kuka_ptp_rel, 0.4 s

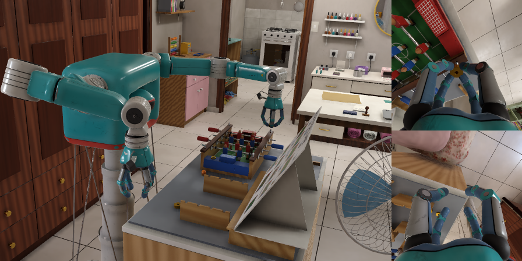R joints 57 114 -65 114 -74 75 47, 320 -529 167, 1 -1 -100, -85 52 -1, 45, tips 0 -29 123, 30 0 123, 0 29 123, -30 0 123. L joints 81 43 -67 55 -93 92 125, 603 289 131, 0 1 -100, -14 99 1, 19, tips 0 16 122, 16 0 122, 0 -16 123, -15 0 122. Torso joints 489. Base. Camera 701 -1417 675, -23 91 -33, 96 26 4

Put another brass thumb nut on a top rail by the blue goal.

R: GRIP(45.6)
L: PTP_REL {A1 -0.71, A2 -0.23, A3 0.38, A4 -1.03, A5 0.67, A6 -0.45, A7 -0.85}
L: GRIP(4.1)
